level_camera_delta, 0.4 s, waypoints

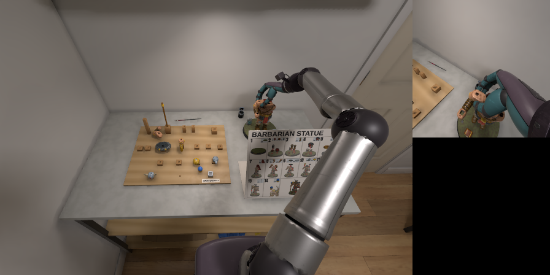R 262 548 715, -40 91 -8, -24 -2 97, 21, tips 15 27 124, 23 64 125, 6 62 125, -10 43 56, -22 41 51. Base. Camera 760, 0 75 66, 100 0 0

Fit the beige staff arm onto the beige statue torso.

R501504500500500500485t502524492i499487496m499489495r500500500l500500500 B500500500
